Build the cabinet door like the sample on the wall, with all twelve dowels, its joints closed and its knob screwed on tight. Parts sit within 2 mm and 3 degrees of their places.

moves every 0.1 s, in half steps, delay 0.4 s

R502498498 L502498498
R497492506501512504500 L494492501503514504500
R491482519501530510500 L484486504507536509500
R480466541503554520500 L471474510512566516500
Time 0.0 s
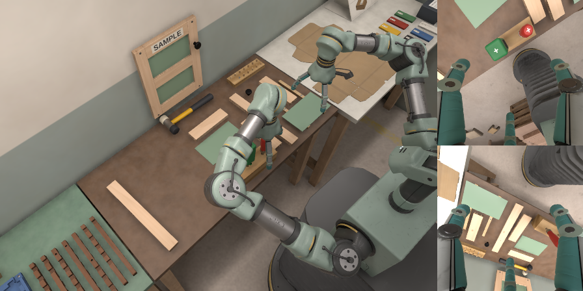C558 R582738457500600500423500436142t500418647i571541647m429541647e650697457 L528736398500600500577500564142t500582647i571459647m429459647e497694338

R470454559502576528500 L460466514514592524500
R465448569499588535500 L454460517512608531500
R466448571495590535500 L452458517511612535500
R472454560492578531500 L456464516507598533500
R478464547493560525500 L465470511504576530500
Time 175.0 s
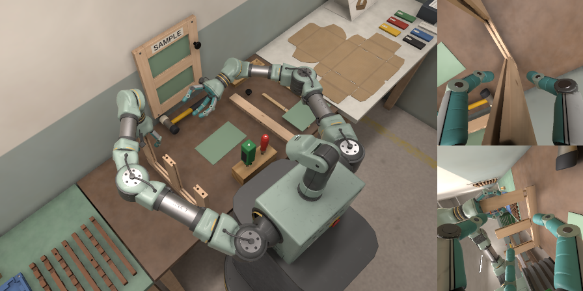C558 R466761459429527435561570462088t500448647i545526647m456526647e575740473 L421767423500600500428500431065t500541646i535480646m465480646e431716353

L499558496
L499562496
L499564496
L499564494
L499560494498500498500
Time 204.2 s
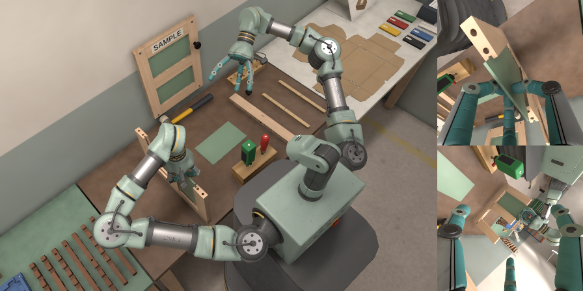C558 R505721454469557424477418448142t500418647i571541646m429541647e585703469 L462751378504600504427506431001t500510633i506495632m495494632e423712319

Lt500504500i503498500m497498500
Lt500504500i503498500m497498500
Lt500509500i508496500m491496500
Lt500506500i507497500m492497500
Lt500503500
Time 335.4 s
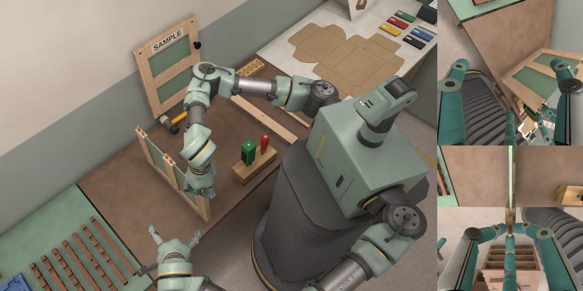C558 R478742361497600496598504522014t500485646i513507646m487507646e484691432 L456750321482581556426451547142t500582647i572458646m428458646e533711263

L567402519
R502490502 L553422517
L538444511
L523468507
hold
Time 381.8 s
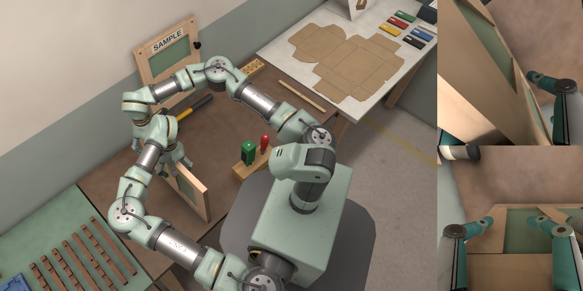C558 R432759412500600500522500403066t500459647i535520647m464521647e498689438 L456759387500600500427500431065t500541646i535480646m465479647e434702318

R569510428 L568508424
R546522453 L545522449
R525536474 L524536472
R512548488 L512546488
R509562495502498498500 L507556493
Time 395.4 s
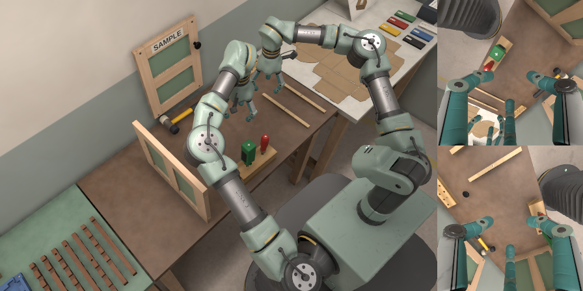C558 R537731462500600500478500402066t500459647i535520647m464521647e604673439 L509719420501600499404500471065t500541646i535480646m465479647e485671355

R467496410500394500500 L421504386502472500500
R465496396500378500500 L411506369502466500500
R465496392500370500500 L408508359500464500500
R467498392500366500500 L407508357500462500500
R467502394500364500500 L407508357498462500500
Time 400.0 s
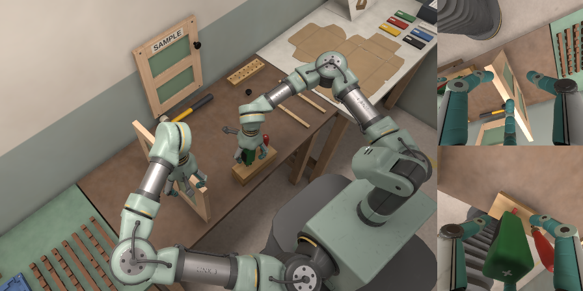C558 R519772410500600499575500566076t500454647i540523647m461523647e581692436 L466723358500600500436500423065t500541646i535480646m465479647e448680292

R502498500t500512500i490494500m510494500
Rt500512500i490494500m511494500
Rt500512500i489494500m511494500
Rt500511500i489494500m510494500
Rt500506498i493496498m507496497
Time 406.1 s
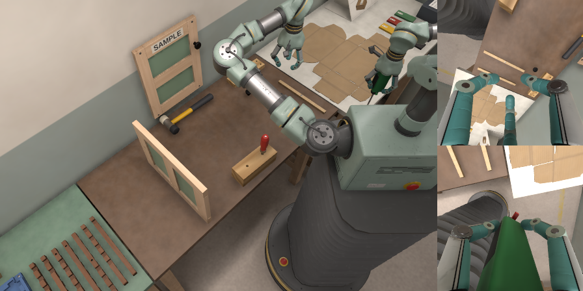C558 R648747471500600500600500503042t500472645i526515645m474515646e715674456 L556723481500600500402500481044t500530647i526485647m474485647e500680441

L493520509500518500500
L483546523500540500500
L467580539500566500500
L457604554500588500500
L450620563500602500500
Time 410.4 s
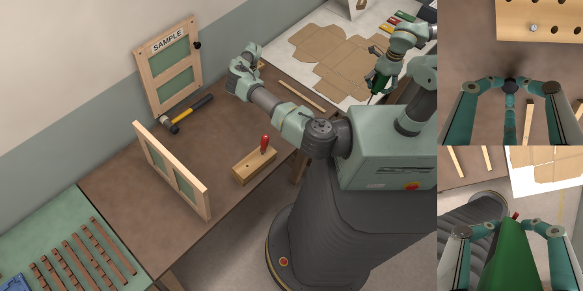C558 R647747471500600500600500503042t500472645i526515645m474515646e715674456 L526803519500600500530500595025t500521646i517490645m482489645e511718454

L502442498
L501424496
L503398490
L501370482t500486494m517512491
L502350473
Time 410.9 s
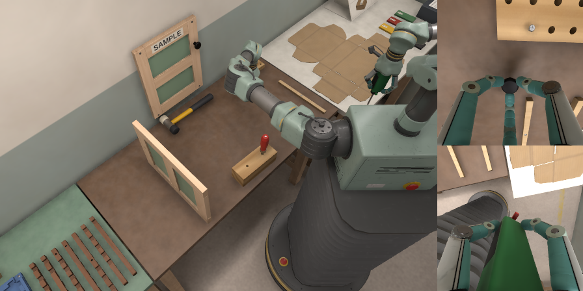C558 R647747471500600500600500503042t500472645i526515645m474515646e715674456 L526799519500600500530500595025t500521646i518490645m482489645e510716454

L501338465
L502334459t500484493i482510490m518512490
L502332457t500482492i480511489m521513488
L502332457t500481491i478512487m523514486
L502332459t500480490i477513486m523515485
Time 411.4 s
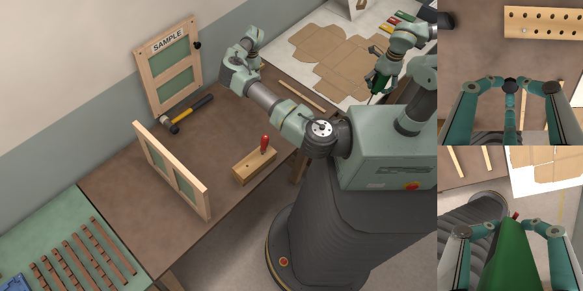C558 R647747471500600500600500503042t500472645i526515645m474515646e715674456 L526775516500600501530499595025t500521646i517490645m482489646e504701450

L502332459t500481490i478513486
L502332459t500481491i478513487m522514486
L502340459
L503354461
Rt500518493m530486484 L502382469t500484493i482511490m519513489
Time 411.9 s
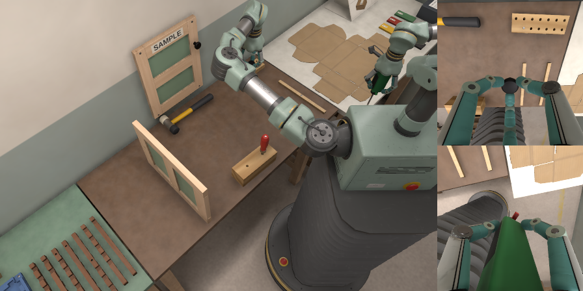C558 R647747471500600500600500503042t500472645i526515645m474515646e715674456 L526739508500600501530499595025t500520646i517490645m482489646e500684442

L503414477t500488495i486509493m515510492
L502448486
Lt500487494i486508493
L501488496
hold
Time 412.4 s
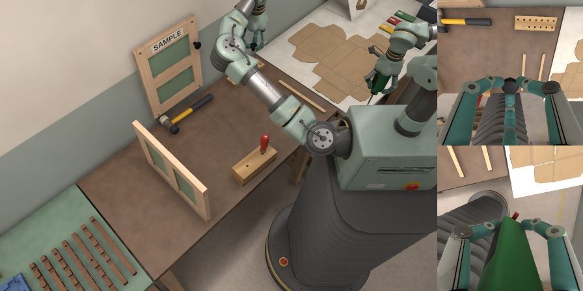C558 R647747470500600500600500503042t500472645i526515645m474515646e715674456 L526716502500600501530499595025t500521646i517490645m482489646e501670437

hold
hold
hold
B500502506
B501507515
B502512527
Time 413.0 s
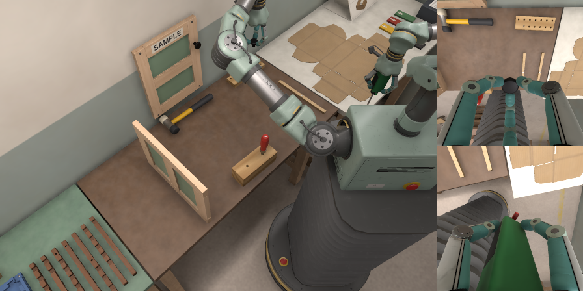C558 R647747471500600500600500503042t500472645i526515645m474515646e715674456 L526713502500600500530500595025t500521646i517490646m482489646e502668436

B502516538
B502520548
B502525557
B502528564
B502530570
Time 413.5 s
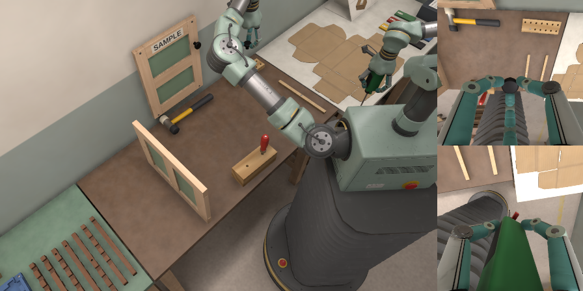C558 R637747473499600500599501511042t500472645i526515645m474515646e704674463 L514713495499600500523500597025t500521646i517490646m482489646e493668428

B502532575
B502534579
B502535581
L501498496 B502535581
B502534579
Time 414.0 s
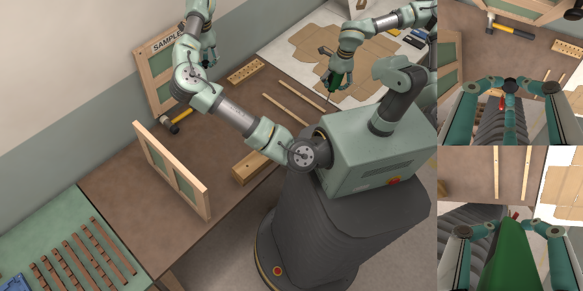C558 R596747475500600500594500534042t500472645i526515645m474515646e665674481 L471713467499600500499500600025t500521646i517490646m482489646e468668397

B502532575
B502530570
B502527564
B502524556
B501520547
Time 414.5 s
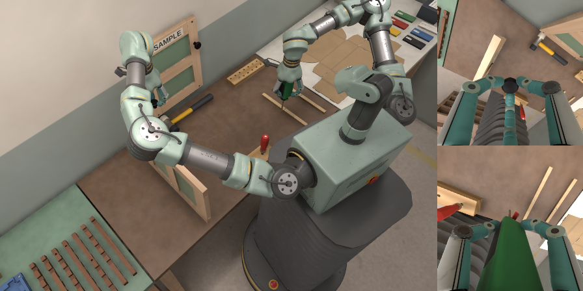C558 R548747463500600500580500560042t500472645i526515645m474515646e612674490 L431713419500600500470500595025t500521646i517490646m482489646e449668351

B501516537
B501512527
B501507515
Rt500517493i470490485m531486484
hold
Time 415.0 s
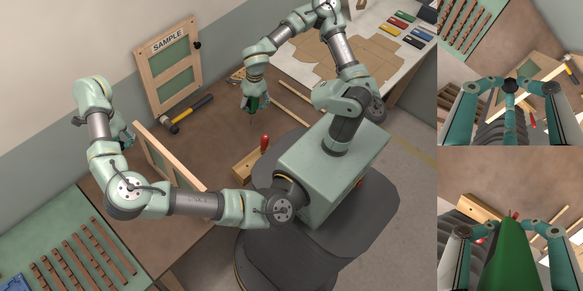C558 R520747448500600500567500574042t500472645i526515645m474515646e578674487 L413713382500600500452500588025t500521646i517490646m482489646e444668319

hold
hold
hold
R499498522500520500500 L501498496
R499500553500544502500
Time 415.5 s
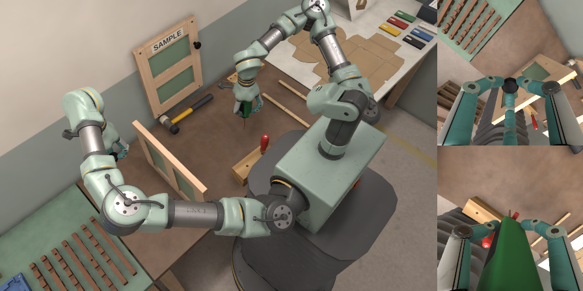C558 R517747446500600500565500576042t500472645i525515646m474515646e573674486 L412713378499600500450500586025t500521646i517490646m482489646e444668315

R501504593502574502500
R501506621502596502500 Lm514510493
R502506641502612502500
R498506648503620504500
R497506652503624504500
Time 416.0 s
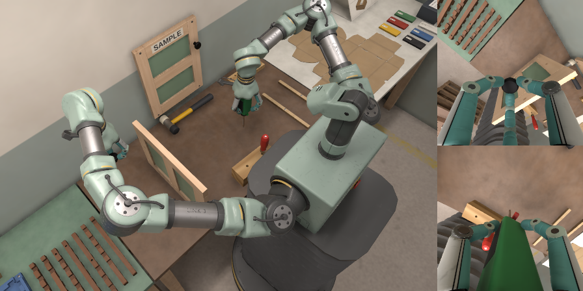C558 R516747452500600500578500563042t500472645i525515646m474515646e576675487 L412713377500600500449500586025t500521646i517490646m482489646e444668315

R497508652503626504500
R497508652501626504500
R499506652501626504500
R499506654501624506500
R499506654501624506500
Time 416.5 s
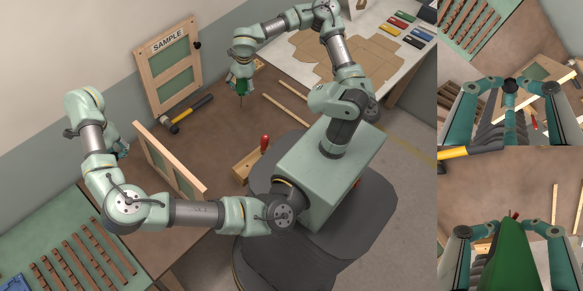C558 R515749481499600501599501487042t500472645i525515646m474515646e585681491 L412713377499600500450500586025t500521646i517489646m481489646e444668315

R497508652501624506500
R496508648501624506500 Li487509493
R496506634501614506500
R498506615501600506500
R498514587501576504500
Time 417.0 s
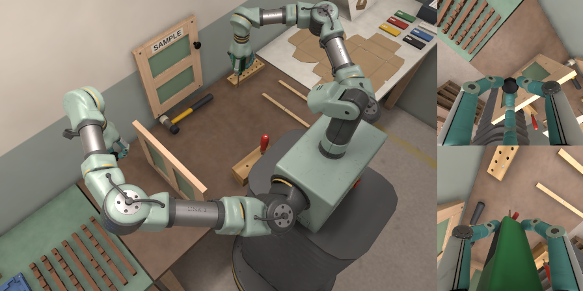C558 R514752512497600502555503417042t500472645i525515646m474515646e584687492 L412713377499600500450500586025t500521646i517489646m481489646e444668315

R500526561503552504500
R501536534502528502500
R502540514
R501528504m532487484
hold
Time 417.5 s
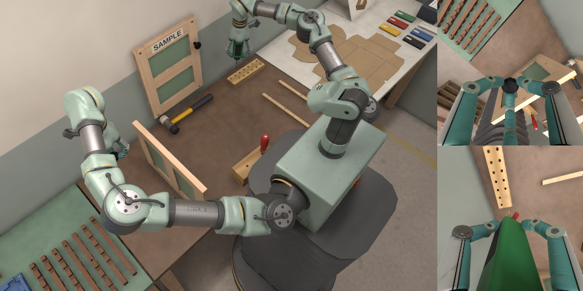C558 R513755534496600504493503400042t500472645i525515646m474515646e573693491 L412713377499600500450500586025t500521646i517490646m481489646e444668315

hold
hold
R503496495
hold
hold
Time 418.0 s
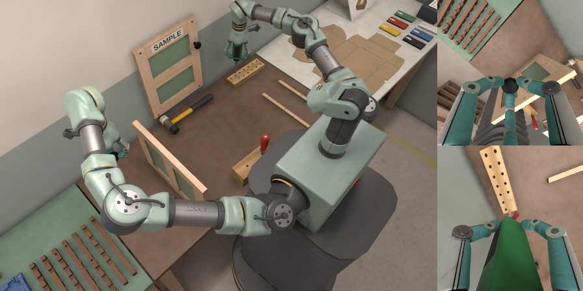C558 R512761537496600505488504401042t500472645i525515646m474515646e571697490 L412713377499600500450500586025t500521646i517490646m481489646e444668315

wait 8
R503494494
hold
R503494494
hold
hold
R520510501
R535524507502498500500
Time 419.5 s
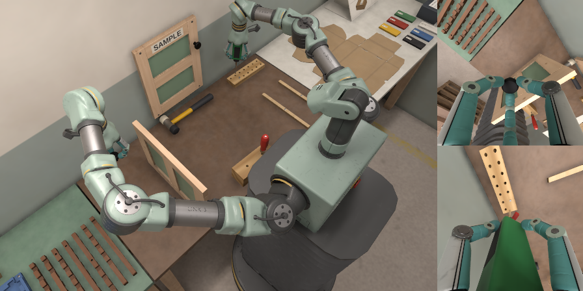C558 R512761536496600505488504401042t500472645i525515646m474515646e572697491 L412713377499600500450500586025t500521646i517490646m481489646e444668315

R540534511
R531534508502498500500
R519528503
R510522499
R504516497
R501512496
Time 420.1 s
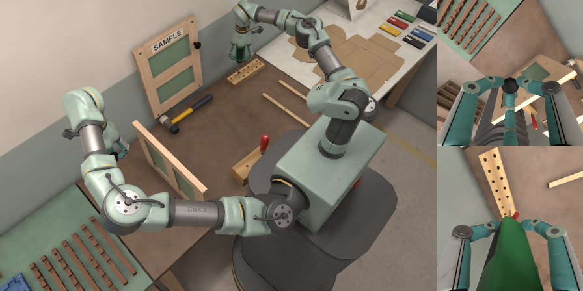C558 R517766538496600505489505401042t500472645i525515646m474515646e576699492 L412713377499600500450500586025t500521646i517490646m481489646e444668315

R503508495
hold
Ri470489484m531488484
R504504499
R502490500
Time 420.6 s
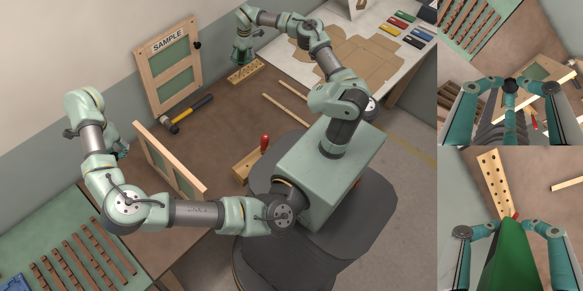C558 R518769538496600506489506401042t500472645i525515645m474515646e577701492 L412713377499600500450500586025t500521646i517490646m481489646e444668315

R504476497
R504462497
R503450495
R503450495 L503496495
R503456495
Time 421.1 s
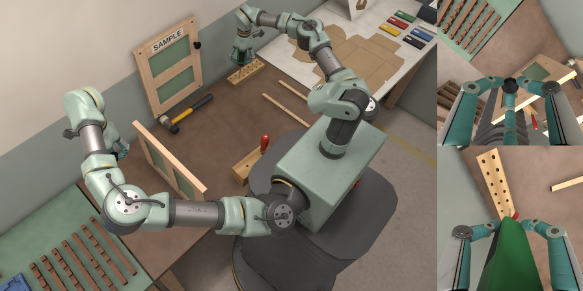C558 R518769538496600506489505401042t500472645i526515645m474515646e577701492 L412713378499600500450500586025t500521646i517490646m481489646e444668315

R501470496
hold
hold
hold
hold
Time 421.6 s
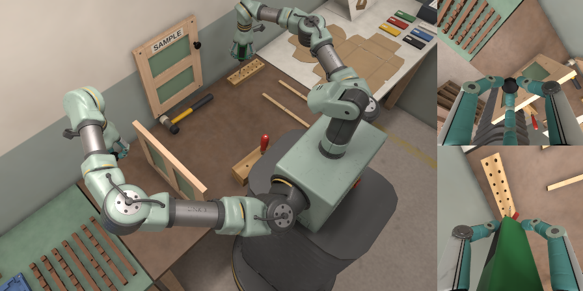C558 R518761538496600506489505401042t500472645i526515645m474515646e577696492 L412713377499600500450500586025t500521646i517490646m481489646e444668315

Lt499487494i488508494m515509492
hold
R504494497
hold
hold
hold
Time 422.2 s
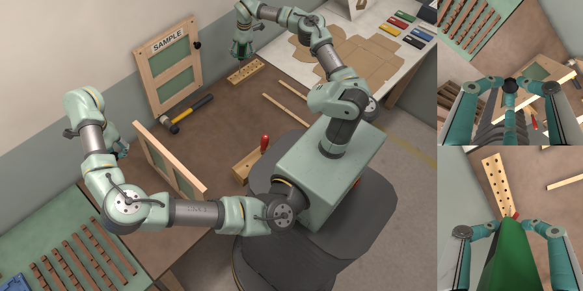C558 R518761538496600506489505401042t500472645i526515645m474515646e577696492 L412713377499600500450500586025t500521646i518490646m482489646e444668315

R492490471491506509500 L502506500509486491500
R480484442481512521500 L502516502517472477500
R462476404464520533500 L503530504527454462500
R451470378453528541500 L503540506533442449500
R440466361444530546500 L503546508534434439500
R437466351438532547500 L503548508531432433500t499486494i486508493m516511491
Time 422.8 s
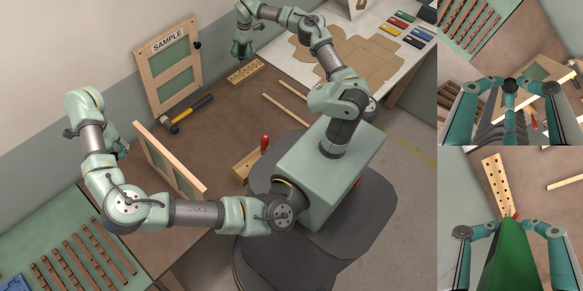C558 R517760537494600504488503401042t500472645i526515645m474515646e579696493 L412714378502600502447499585025t500521646i518490646m482489646e443670314

R437464349434532546500 L503548510526432426500t499487494i487508494m515511492
R436466347429530542500e539566505 L504548512521436422500t499486494i486508493m515511491
R436466347425528541500 L504550512517440417500t499485493i483510491m517512490
R434468346423524539500t499516494 L504550512512446415500t499483491i481511489m519513488
R434466346420522535500 L504550512508452412500t499485493i483510491m517512490
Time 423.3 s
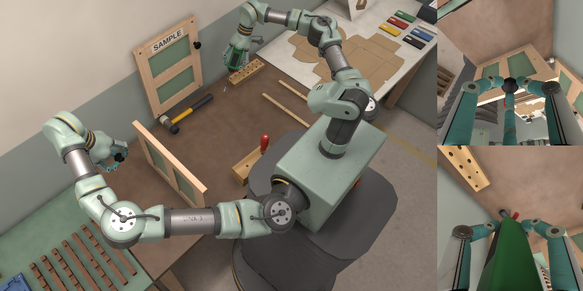C558 R504755509462588472473461412042t500472645i526515645m474515646e591704495 L414723381535588532417513554025t500521646i518490646m482489646e439685309

R434468346420518533500 L506550513505456408500t499488494i487508494m514510492
R434468346418514532500 L508552513503462405500t499487494i487508493m515511492
R434470348418512532500 L508552513501468403500t499487494
R438474361423508529500 L508552513498476401500t499486494i486508493e497588567
R444478377431504524500 L510548515497482406500t499486494
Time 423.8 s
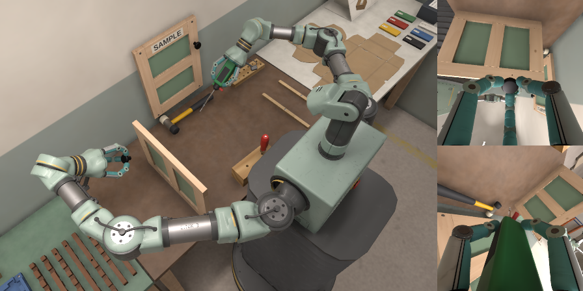C558 R491749481438557446476421444043t500472646i526515645m474515646e596719495 L414731384559559554420554527025t500520646i517490646m482489646e436702309

R452482400448502517500 L517540520497488422500t499486494
R456486419463500513500 L525530523498494442500t499486494
R461490437 L534518530499498464500
R465492450 L541506531
R477494467 L534498526
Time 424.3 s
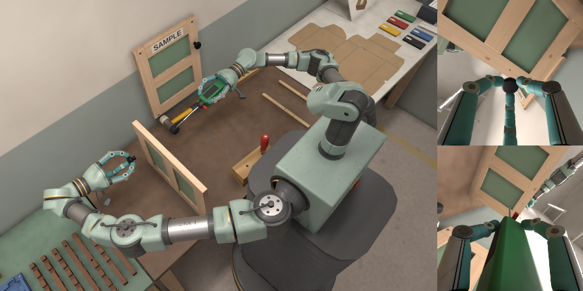C558 R478743453428512432491401492043t500472646i526515645m474515646e590741488 L415741387572515567467593515025t500521646i518490646m482489646e436718319

hold
L513496506
hold
R502496500
hold
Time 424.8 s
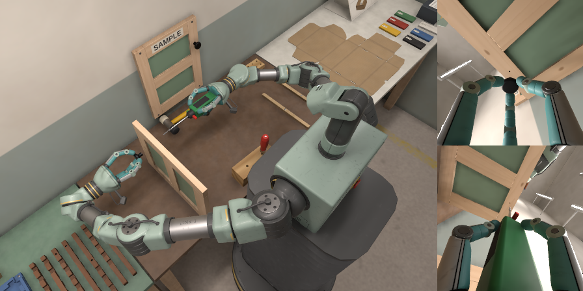C558 R470742441428501431495400504043t500472646i526515645m474515646e583746484 L421744392573500568487598514025t500521646i518490646m482489646e437723318

hold
hold
Ri470490484
hold
hold
hold
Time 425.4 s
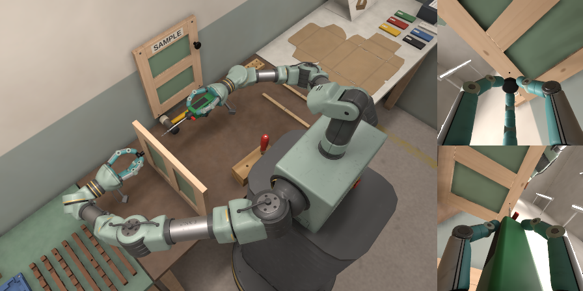C558 R470742441427501431495400504043t500472646i526515645m474515646e583746484 L421744393573500568487598514025t500521646i518490646m482489646e437723318

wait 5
R504496501 L508494499
R505496503
hold
hold
hold
R496498488 L518494514
